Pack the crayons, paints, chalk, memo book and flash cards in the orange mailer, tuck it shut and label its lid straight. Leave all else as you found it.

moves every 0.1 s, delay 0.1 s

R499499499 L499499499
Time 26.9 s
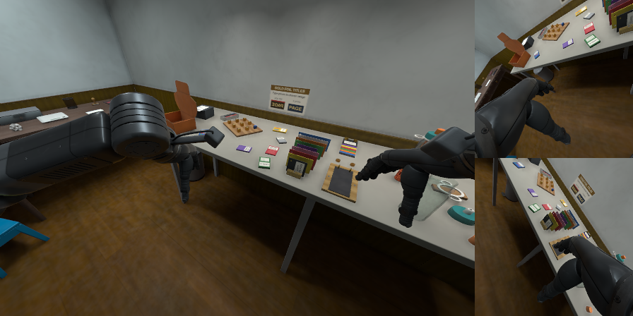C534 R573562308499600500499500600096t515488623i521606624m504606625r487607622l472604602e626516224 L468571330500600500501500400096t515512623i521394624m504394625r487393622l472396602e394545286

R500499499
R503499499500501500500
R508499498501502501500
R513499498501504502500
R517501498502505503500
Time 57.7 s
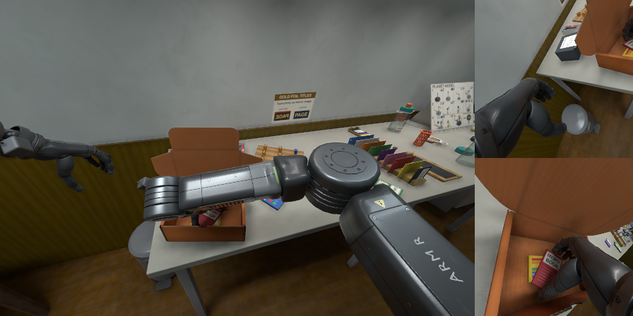C534 R476604325502600502548498587092t515490624i521597625m504597625r488591621l473591608e542545302 L398575335500600500460500408064t515493624i521414626m504414625r487413622l474418611e366555245

Rt500499500r500509500
Rt500501500r500505500l499507497
Rt500503501i500499500l499506497
hold
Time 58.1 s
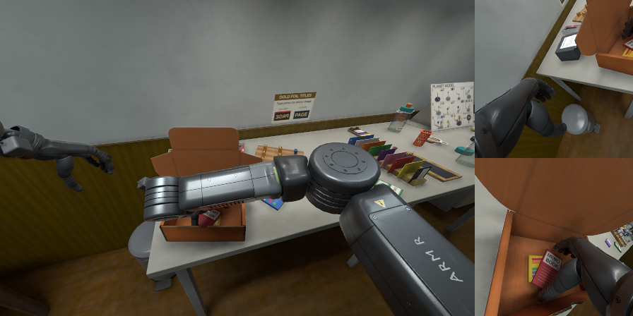C534 R476604325501600502548498587096t515489623i521603625m504602625r488602622l473597606e542545302 L398575335500600500460500408064t515493624i521414626m504414625r487413622l474418611e366555245

hold
R501476498t500506500i500494500m500494500r500494500l500495502
R502454497t500511500i500489500m500489500r500489500
R508441497t500503501i500497501m500499500r500493500l500498501e509466494
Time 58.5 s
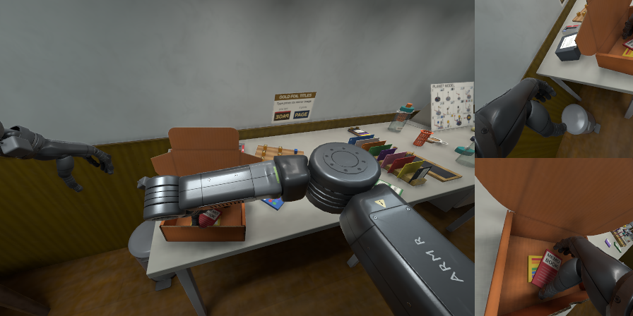C534 R476602325501600502549498587093t515493625i521600625m504601625r488602622l473598606e542544302 L398575335500600500460500408064t515493624i521414626m504414625r487413622l474418611e366555244

R517448497500501500500t500507501i500496501m500498500r500494500l499499500e514458491
R534465500500503500500t500502500i500497500m500496500e528454488 Le500501500
R550483502500505500500t500500499i500498499m500495500e540458487
R559494504500506500500t500499499i500499499m500496500e548474490
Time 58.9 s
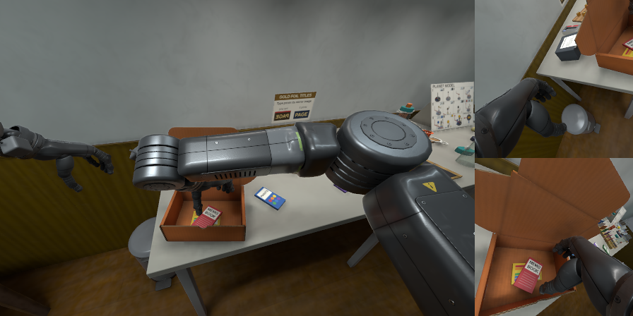C534 R482582325501600502550497587076t515502626i521592626m504595625r488592622l473591609e549528299 L398575335500600500460500408064t515493624i521414626m504414625r487413622l474418611e366555245

R561496504499506500500t500501499i500499500m500498500e551486491
R560497504499506500500t500501500i500499500m500500499e549485487
R560497505500506500500t500503500i500497500m500498500e549487484
R559495504500506500500t499501500i500499500m500499500e548492483
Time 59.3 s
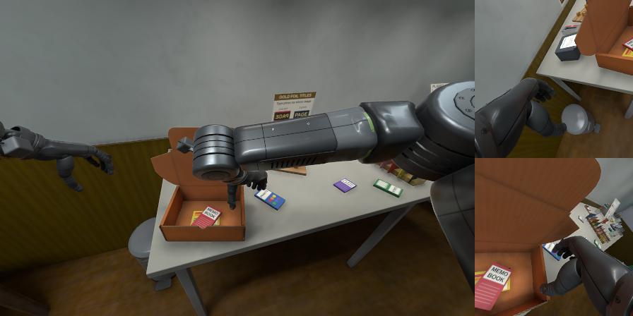C534 R508581327501600502557498582074t515502625i521591625m504591625r488591622l473589609e573518293 L398575335500600500460500408064t515493624i521414626m504414625r487413622l474418611e365555244

R559497503500505500500t500504500i500499500e547501484
R559496505500505500500t499500500i500501500
R560496505500505499500
R560498506500505499500t500499500
